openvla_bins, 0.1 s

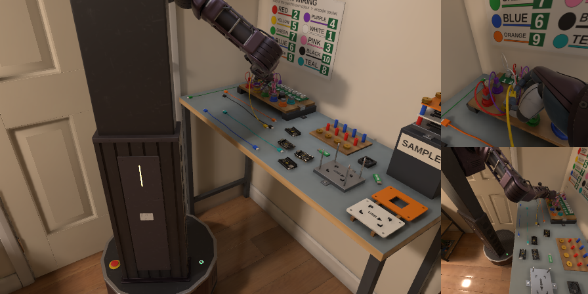R 171 -303 1511, -32 33 89, 82 -38 44, 3, tips 15 28 90, 15 49 92, 5 38 53, -9 37 47, -18 35 43. Base. Camera 1446, 1 -85 -53

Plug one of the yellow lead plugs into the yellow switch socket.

129 130 132 126 128 133 0 128 128 128 128 128 128 128 128 128 128 128 128 128 128 128 128 128 128
